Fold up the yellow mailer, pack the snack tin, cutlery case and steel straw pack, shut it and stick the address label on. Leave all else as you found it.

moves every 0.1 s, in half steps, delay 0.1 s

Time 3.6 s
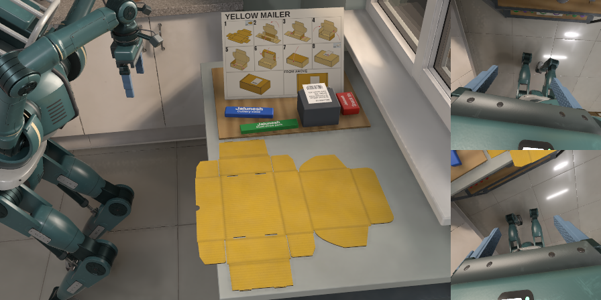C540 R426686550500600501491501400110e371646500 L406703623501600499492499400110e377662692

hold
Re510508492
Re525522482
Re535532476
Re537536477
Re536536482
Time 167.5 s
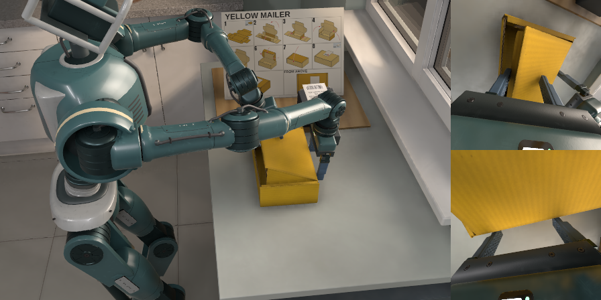C540 R549745528489599508493492599104e497675479 L518733540533594501594467507063e468673607

hold
L502502501500500500497
L502504501500500507513
L497508501499500521500
L495512501498500531526
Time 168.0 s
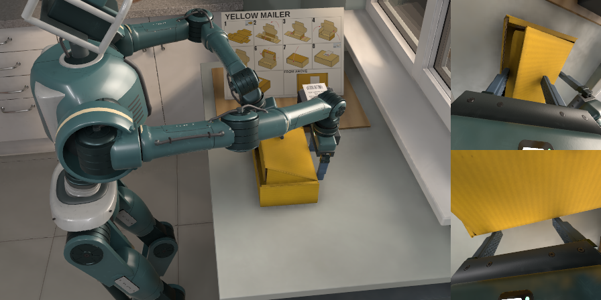C540 R549745528489599508493492599104e497675479 L518733540529596502595471507070e468673607

L493514500497500536500
L489516498498500534515
L489522498498500527500
L492524498498500520500
L497526498
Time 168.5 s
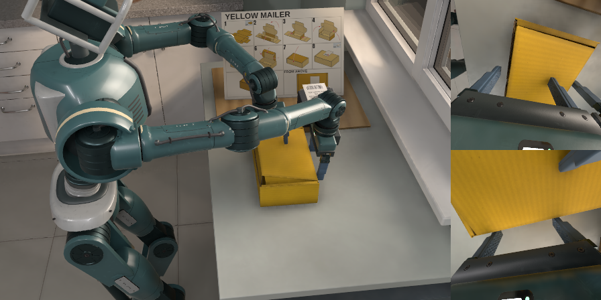C540 R549745528489599508494492599104e497675479 L516737540503600500600497507098e470675602

L498522499
L498518499
L498512499
hold
hold
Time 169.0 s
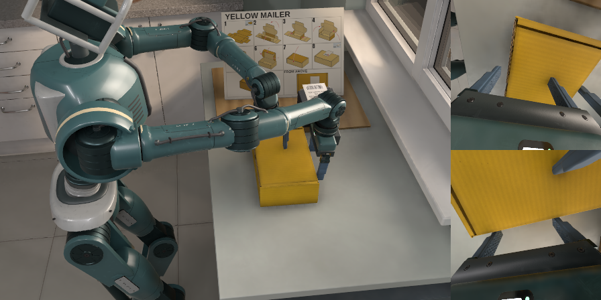C540 R549745528489599508494492599104e497675479 L516740540501600499600499507098e471677601

L498510499
L498512499
L498514499
hold
hold
R508502475497500494495 L473516510499502506495
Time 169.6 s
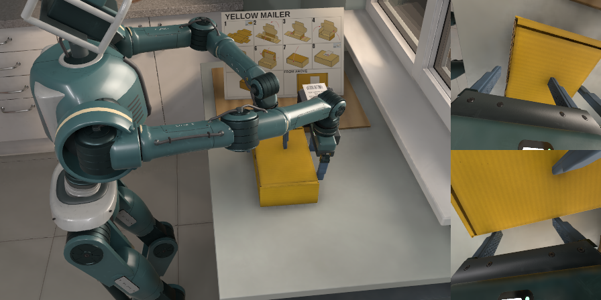C540 R549745528489599508494492599104e497675479 L516740540502600499600498507098e471677601

R514502448491500488500 L450520522
R512500433489500484495 L433522530500500507495e475504546
R502500441489500487495 L428526532e475504543
R502500462493502491500 L427530536501500510495
R502500485498504496495 L435532538
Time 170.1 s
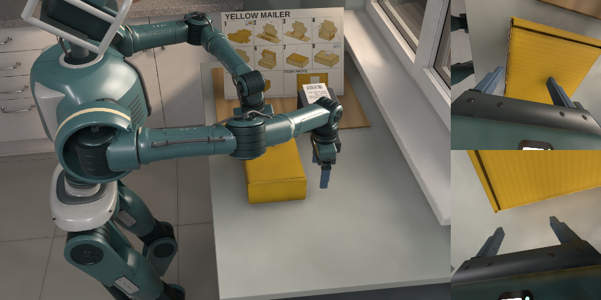C540 R551745516499600501493499600094e500669465 L507741544505600499600495507091e466676610

R495502488500514500500 L468532542501500514495
R490502478500530500495 L508532545502498515500
R487502467500546500500 L546532553
R486502461500554500495e500474456 L570532558
R481504461499558502500 L582532553501496514495
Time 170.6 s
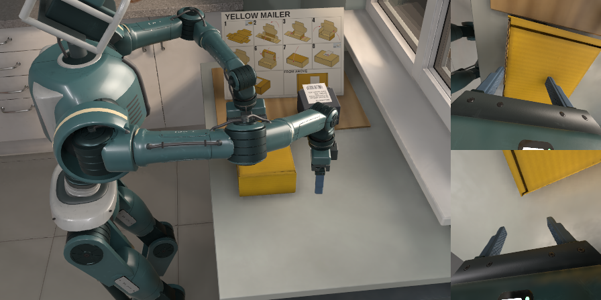C540 R548745508501600500519500598080e501665454 L507741554506600499600494505086e462676616

R476504462500560500495 L588534543
R471504467500562500500 L598534542
R471504474500560500495 L601534534
R467504478501560503500 L601536522
R466504480501558503495 L596536510507494509505
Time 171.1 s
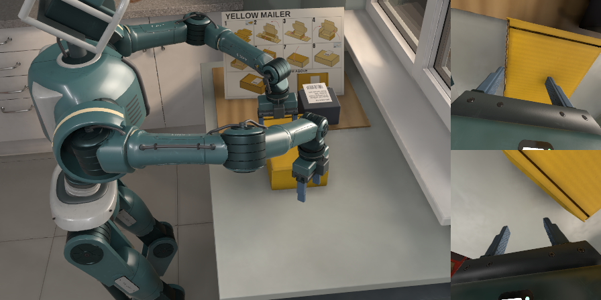C540 R540745499501600500564499577069e500660445 L529740557504600497600496504085e468676606

R471504485499548502500 L580536498
R480504491500536500495 L557534490
R489504498499520502500 L528534491
R500504500499508502495 L508534495
hold
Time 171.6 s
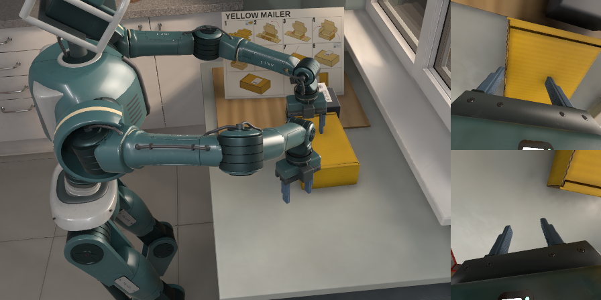C540 R533745496501600500588500548055e498656439 L547740557504600500600496507085e476677584

R504504500500498500495 L495534497499502509505
hold
R504504500501500503495
hold
R504504500499500502495
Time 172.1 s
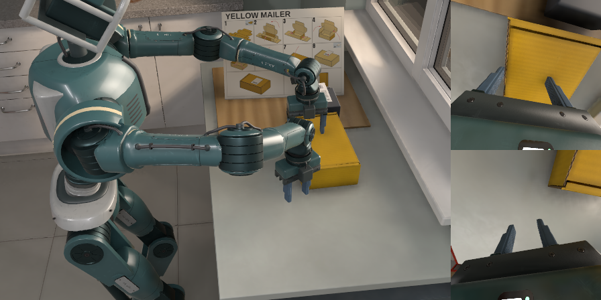C540 R533745496501600500588500548044e498657439 L547740557504600500600496507085e476677584

hold
R506504501500500500495
hold
R504504500500500500496
hold
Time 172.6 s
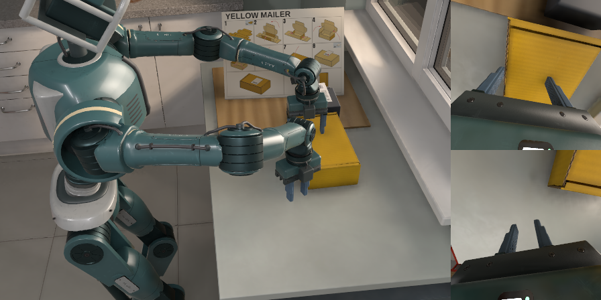C540 R533745496501600500588500548031e498657439 L547740557504600500600496507085e476677584

hold
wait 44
L495528497498502508510
L495524497498502508505
hold
L495522497
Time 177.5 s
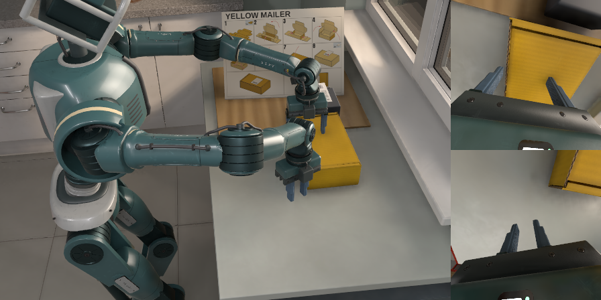C540 R533745496501600500588500548030e498657439 L547740557504600500600496507089e476676584

hold
hold
R504480500 L486520492
R503456502500498500500e492470493 L475520487
R502448501500486500500e492468493 L453518477
R502456501499474502500 L435516468
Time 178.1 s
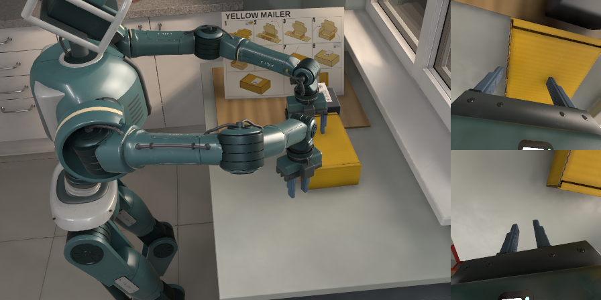C540 R533741496501600500588499548030e497654438 L546740556504600500600496508090e475676587

R508464507501468503500 L426514463
R517472515499466502500 L422514463498502511500
R526484520500464500500 L420512462
R530494525500464500500 L422510463
R531502526500464500500 L429510467
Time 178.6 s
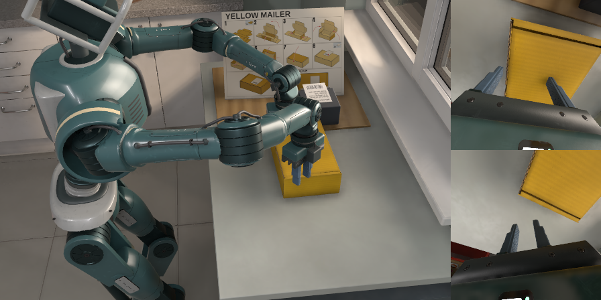C540 R536731498500600500571500571030e497651440 L530740548503600500600497507090e472676597

R531504526500466500500 L440510472
R531504526500466500500 L452508479
R531504526500464500500 L465508484
R531504526500464500500 L480502491
R532506524500466500500 L489492496
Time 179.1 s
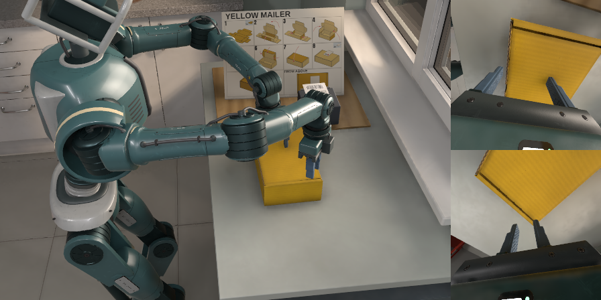C540 R544732505500600500544500590030e500655449 L517740542502600500600498507090e471676601

R531504526500466500500 L494472499
R531502526500464500500 L496456500499500502495
R531502526500464500500 L476464505
R531504526500464500500 L455482513500498500495
R531508526498464499500 L443494517
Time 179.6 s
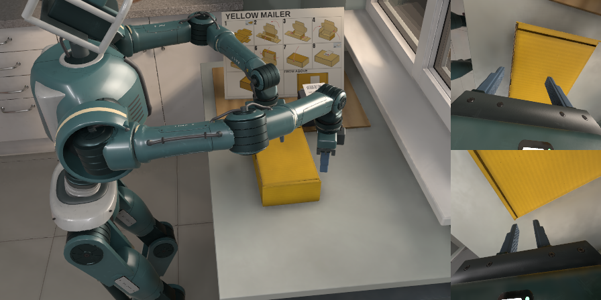C540 R554733513500600500510500599030e500662464 L513733542500600499600500507081e469673605

R526510522498466499500 L440498515500498500495
R515508514500478500500 L438502514501498503500
L440504515501498503495
L439504517
L442502515500498500495e478496529
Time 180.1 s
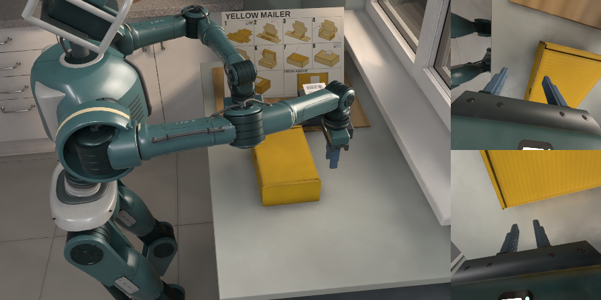C540 R558734516500600500490500600030e499666471 L497733546500600499600500509071e463673615

L464502509e487494518
L488502505500498500495
hold
L501498498499500502495
hold
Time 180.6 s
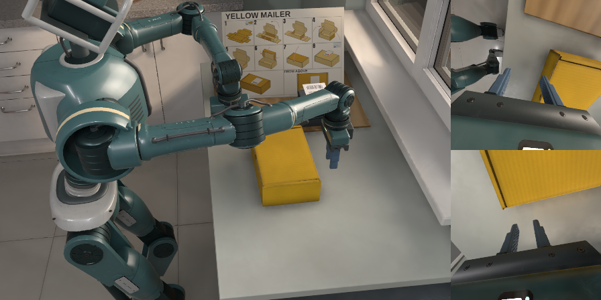C540 R558734516500600500490500600030e499666471 L491733548500600499599500510057e461672617

L500500500500500500495
hold
L500500500500500500495
hold
R500512500 L503514502
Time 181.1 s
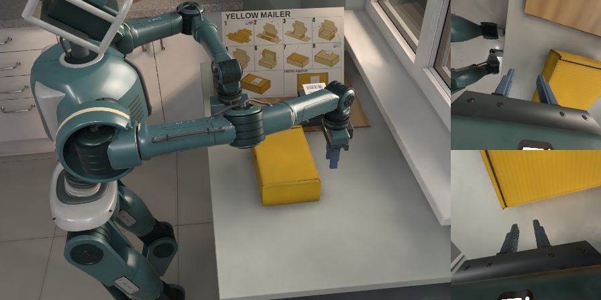C540 R558734516500600500490500600030e499666471 L491733548500600499599500510046e461672617

R499536502 L509540508
R494554503 L515556509
R485554502500498500500 L521554508
R478538498 L523538504
R474518496 L527518502
